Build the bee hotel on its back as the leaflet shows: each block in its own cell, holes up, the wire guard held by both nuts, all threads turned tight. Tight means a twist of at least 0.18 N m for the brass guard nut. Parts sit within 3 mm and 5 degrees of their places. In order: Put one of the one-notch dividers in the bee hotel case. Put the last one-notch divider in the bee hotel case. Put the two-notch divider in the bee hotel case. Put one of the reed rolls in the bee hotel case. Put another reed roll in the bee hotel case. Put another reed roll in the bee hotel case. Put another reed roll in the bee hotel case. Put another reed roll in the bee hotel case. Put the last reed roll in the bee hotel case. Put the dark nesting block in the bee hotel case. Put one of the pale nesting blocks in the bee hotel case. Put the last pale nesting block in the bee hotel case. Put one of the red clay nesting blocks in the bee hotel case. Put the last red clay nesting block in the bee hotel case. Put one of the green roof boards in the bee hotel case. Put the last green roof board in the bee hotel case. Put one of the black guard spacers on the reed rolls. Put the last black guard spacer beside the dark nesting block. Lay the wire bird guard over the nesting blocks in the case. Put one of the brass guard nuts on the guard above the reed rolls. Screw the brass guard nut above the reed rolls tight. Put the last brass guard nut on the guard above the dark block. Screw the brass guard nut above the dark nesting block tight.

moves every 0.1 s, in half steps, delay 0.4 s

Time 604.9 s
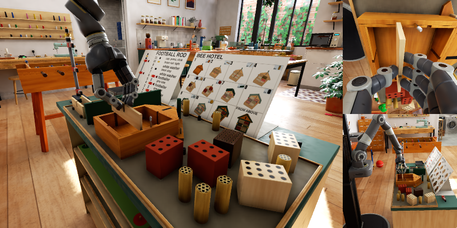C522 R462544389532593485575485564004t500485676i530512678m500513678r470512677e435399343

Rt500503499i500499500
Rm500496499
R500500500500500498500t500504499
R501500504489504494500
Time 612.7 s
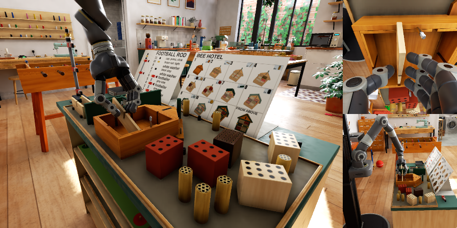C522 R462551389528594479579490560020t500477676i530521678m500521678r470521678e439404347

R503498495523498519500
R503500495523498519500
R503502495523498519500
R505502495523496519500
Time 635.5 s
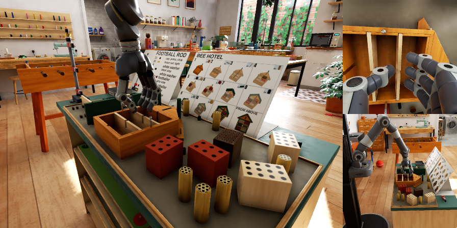C522 R474549399507599509577489563019t500478676i530521678m500520678r470521678e458402336

R423498563
R421500563
R421500561500498500500e472524541
R421500561e472526541
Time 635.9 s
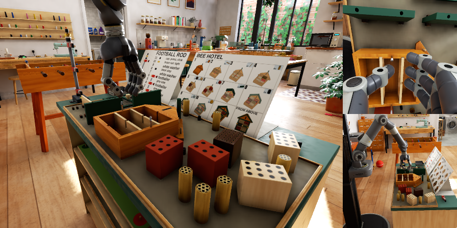C522 R459540411507599509577489563020t500477676i530521678m500521678r470521678e450399337

R423500563500500500500e466528542
R421500561e462530542
R421500561e462532540
R423500561500500498500e462536540
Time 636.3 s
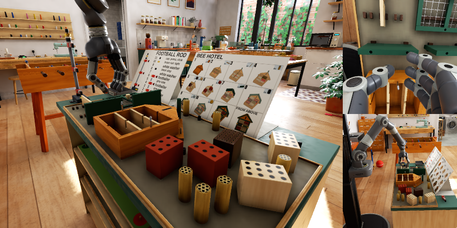C522 R441540424507599507576490564020t500477676i530521678m500521678r470521678e443403346

R423504561
R423512561
R432528555
R442540546
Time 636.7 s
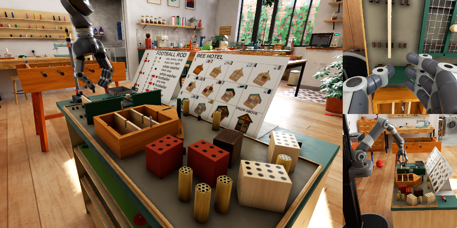C522 R423540438507599507576490564020t500477676i530521678m500521678r470521678e434410355

R466542528
R485534510
R498518502
hold
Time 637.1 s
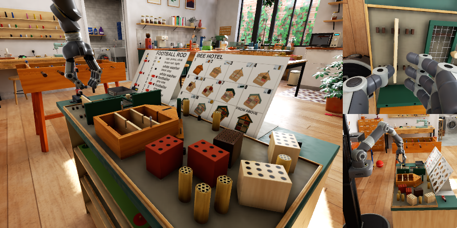C522 R407545451508600506576490564020t500477676i530521678m500521678r470521678e425421365

hold
hold
R502510500t500501500i500499500r500499500
R502522500t500505498i500497499m500498499r500497499
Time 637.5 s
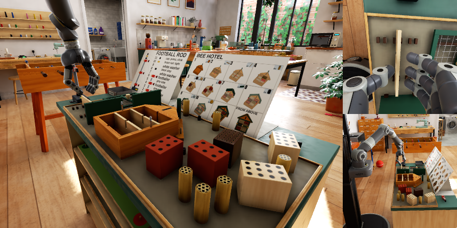C522 R403551454508599506576490564020t500477676i530521678m500521678r470521678e421428370

R500534500t500501500i500499500m500500501r500499500
R500538500t500505498i500497499m500498499r500497499
R502534498500500502500t500508497i500496499m500496499r500495499
R502524500t500500501i500500501m500499500r500499500
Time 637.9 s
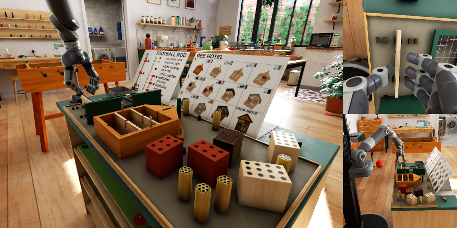C522 R404552454508599507576490564020t500477676i530520678m500521678r470521678e422428370

R502512500500500500500t500502500i500499500m500499500r500499500
Rt500496502i500502501m500501501r500502501
hold
R500498500t500501502i500497501m500498501r500497501
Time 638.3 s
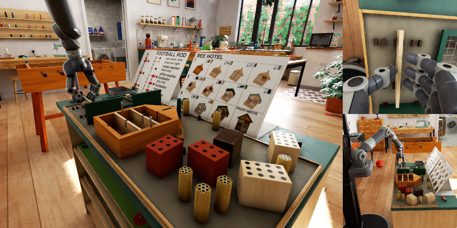C522 R404559453507600506576490564013t500482674i530518677m500519677r470518677e422433372

Rt500503501i500495500m500496500r500495500
Rt500504500m500495500
Rt500502499i500498499m500499499r500498499
Rt500506498i500497499m500497499r500497499
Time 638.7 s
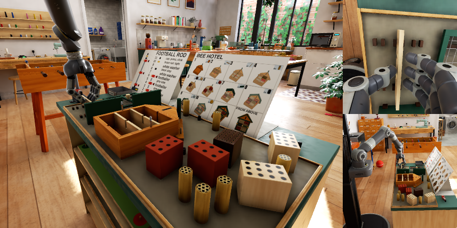C522 R404561453507600506576490564014t500481675i530518678m500519678r470518678e421434373

Rt500509496i500495498m500496498r500495498
R500498500t500510496i500494498m500495499r500494498
R500492500
R500484500
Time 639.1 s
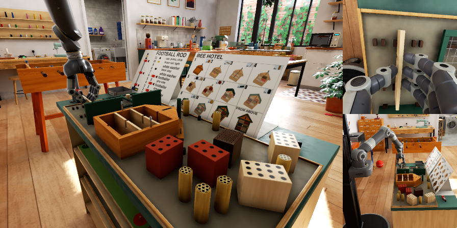C522 R404561454507600506576490564008t500484676i530514678m500515678r470513678e421434373

R500476498t500508497m500497499
R500470498
R500472500t500507497
R502480500m500498499r500496498
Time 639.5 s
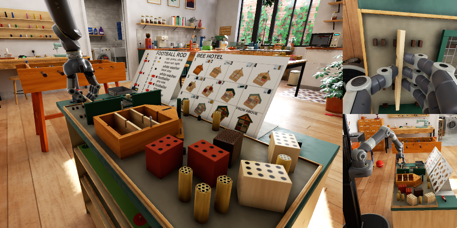C522 R404560454507600506576490564004t500486675i530513678m500513677r470512678e421433372

Ri500496499r500496499
R500496500
hold
hold
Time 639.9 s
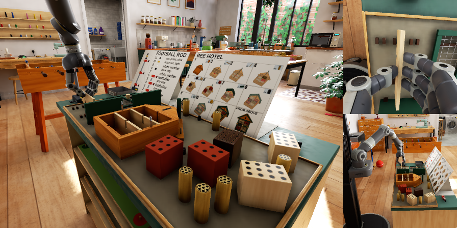C522 R404554454507600507576490564004t500486675i530513677m500513677r470512678e422430371

R500484498500494500500
R503464495500488500500t500506498
R512438488500480500500
R521424478500472500500
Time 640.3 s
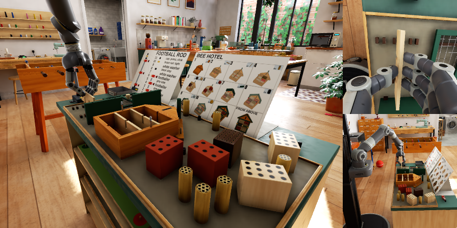C522 R404553454507600506576490564004t500486675i530513678m500513677r470513678e422429370

R537430464500466500500i500497499
R547444452500464500500t500506498
R554464445500466498500e551450449
R556480443500466498500t500505498r500497499e551458453
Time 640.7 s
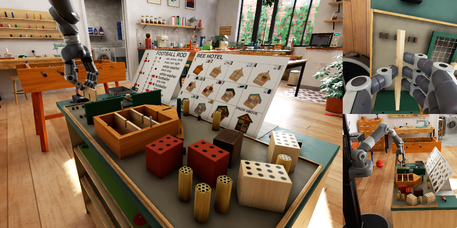C522 R405543452507599508568490573004t500485675i530513678m500513677r470512678e424424367

R556494443498464500500e546466456
R556498443498464500500
R554500443498466500500m500499500
R554500445500466500500
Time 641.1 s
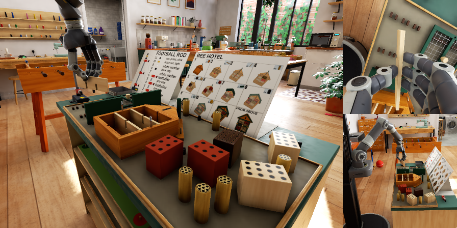C522 R416533441505599510546488588004t500485675i530513678m500513677r470512678e433411356

R554500445500464500500
R554498445500464500500t500504498m500498499
R554500445498466500500
R554500447498466500500
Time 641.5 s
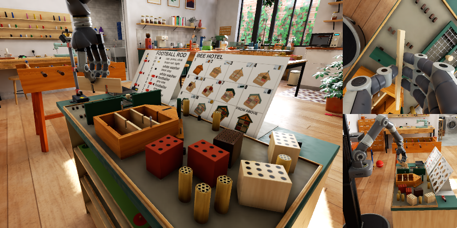C522 R428532428502599511519488597005t500485675i530513678m500513677r470512678e443403346

R554500445500466500500
R554500445500464500500t500506498r500496498
R556500443500464500500i500496499m500498499
R560502442500466502500e546496446
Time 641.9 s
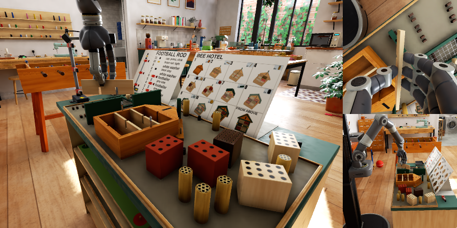C522 R440532416499599512492488599005t500485675i530513678m500513677r470512678e451399336

R561506438500466502500e548500446
R563512435500464500500e545504450
R557528440498466500500
R549542450498470500500
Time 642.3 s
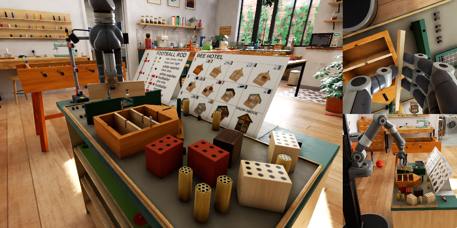C522 R451532405496599512468487594005t500485675i530513678m500513677r470512677e459396325

R531544469500480500500
R512536488500490500500
R502520498
R500506500
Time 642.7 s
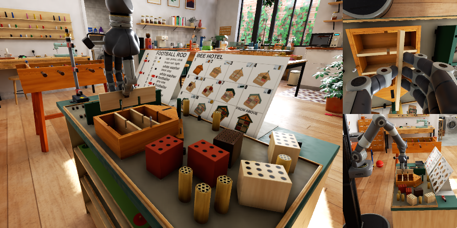C522 R466537390492599511442487580004t500485675i530512678m500513677r470512677e470397314

R500500500
hold
R500500500500498500500
hold
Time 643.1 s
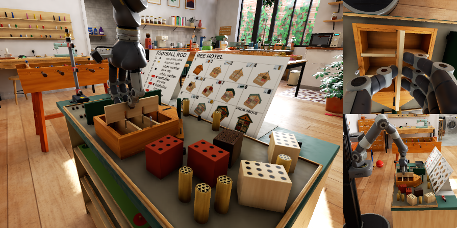C522 R469544388491599510436486576004t500485675i530512678m500513677r470512677e476401315

R500500500500500498500
R501500504496500499500
R501500504496498499500
R500502502498500498500
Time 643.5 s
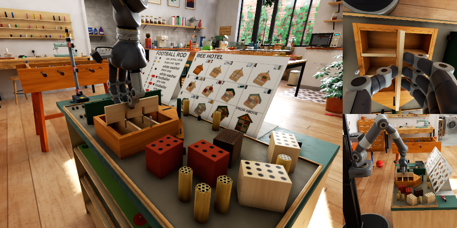C522 R469544387491599510435487575004t500485675i530512678m500513677r470512677e476401315

R500506500498500498500
R500514500
R500516500
R500508500
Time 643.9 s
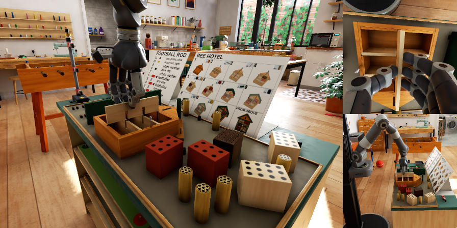C522 R469544388492599508435489575004t500485675i530512678m500513677r470512677e475402316

hold
hold
R500510500
R500520500
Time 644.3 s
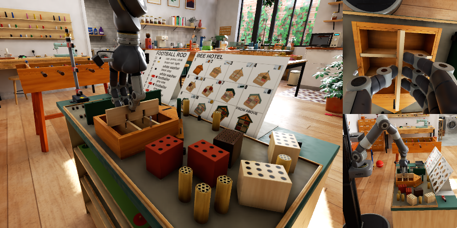C522 R469546388492599507435490575004t500485675i530513678m500513677r470512677e476403318

R500530500
R500536500
R500532500
R500522500t500504499r500498500
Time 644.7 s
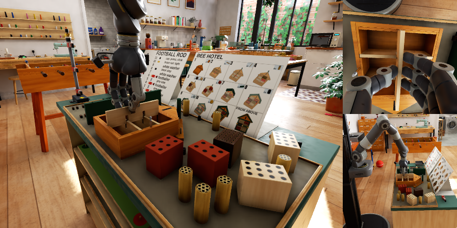C522 R469548388492599507435490575004t500485675i530513678m500513677r470512677e476403319

R500512498t500501500i500499500m500499500r500499500
Rt500499500i500501500m500501500r500501500
Rt500498500i500502500m500502500r500502500
Rt500497500i500503500m500503500r500503500
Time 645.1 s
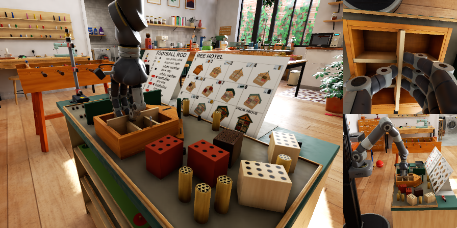C522 R469555388492599507435490575005t500485675i530513678m500513677r470512677e478407323

hold
Ri500503500m500501500r500502500
Rm500501501r500502500
Rt500499500m500501501r500502500
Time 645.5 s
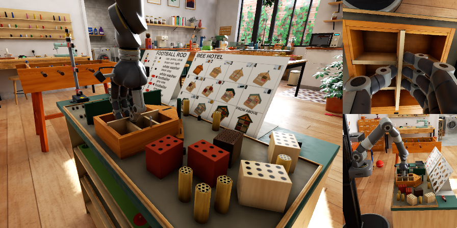C522 R469556388493599507435490575008t500483676i530514678m500514677r470514678e478408324

Rm500501501
Rm500501500
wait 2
R500486500
R500470502
R502452500
R502442500
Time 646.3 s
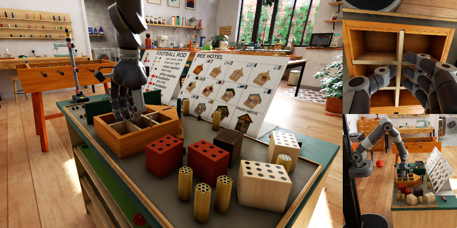C522 R469556388493599507435490575013t500481676i530517678m500517678r470517678e478408324

R500448500
R498464500
R500484500
R500496500
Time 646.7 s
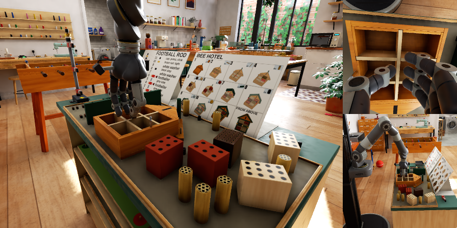C522 R469550388493599507435490575013t500481676i530517678m500517678r470517678e476404321

hold
hold
Rt500499500i500501500m500501500r500501500
Rt500489504i500516504m500511504r500515504
